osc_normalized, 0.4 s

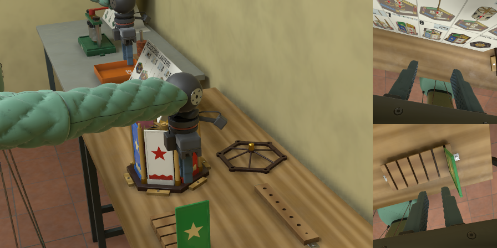R 544 -576 244, 0 1 -100, -6 -100 -1, 21. L 606 222 272, 0 0 -100, 0 -100 0, 50. Base. Camera 192 -1670 920, 28 86 -43, 94 -33 -4

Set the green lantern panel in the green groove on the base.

[-0.021, -0.222, -0.277, 0.008, -0.003, 0.076, 0.62, 0.000, 0.000, 0.000, 0.000, 0.000, 0.000, 0.09, 0.000, 0.000, 0.000]
